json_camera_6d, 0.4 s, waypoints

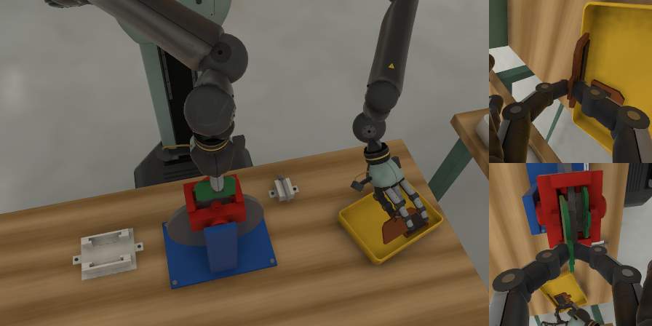R -61 27 846, -4 45 89, -22 -87 44, 0, tips 0 -8 144, 23 88 141, 0 7 146, -23 88 141. L 377 124 1081, 35 90 27, -38 -13 92, 0, tips 0 9 144, 23 -78 145, 0 -6 146, -23 -78 145. Base. Camera 1078, 1 -57 -82
{"right": {"position": [-0.061, 0.027, 0.846], "rotation": [-0.974, 0.183, -0.135, -0.224, -0.872, 0.436], "gripper": 0.000, "thumb": [0.000, -0.008, 0.144], "index": [0.023, 0.088, 0.141], "middle": [0.000, 0.007, 0.146], "ring": [-0.023, 0.088, 0.141]}, "left": {"position": [0.377, 0.124, 1.081], "rotation": [-0.858, 0.419, -0.298, -0.380, -0.127, 0.916], "gripper": 0.000, "thumb": [0.000, 0.009, 0.144], "index": [0.023, -0.078, 0.145], "middle": [0.000, -0.006, 0.146], "ring": [-0.023, -0.078, 0.145]}, "base": [0.000, 0.000, 0.000]}

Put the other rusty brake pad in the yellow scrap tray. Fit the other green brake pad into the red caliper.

{"right": {"position": [-0.061, 0.026, 0.846], "rotation": [-0.974, 0.183, -0.134, -0.224, -0.872, 0.435], "gripper": 0.000, "thumb": [0.000, 0.017, 0.128], "index": [0.023, 0.088, 0.140], "middle": [0.000, -0.030, 0.118], "ring": [-0.023, 0.088, 0.140]}, "left": {"position": [0.375, 0.129, 1.086], "rotation": [-0.858, 0.416, -0.302, -0.380, -0.119, 0.917], "gripper": 0.000, "thumb": [0.000, -0.015, 0.128], "index": [0.023, -0.078, 0.145], "middle": [0.000, 0.033, 0.117], "ring": [-0.023, -0.079, 0.145]}, "base": [0.000, 0.000, 0.000]}
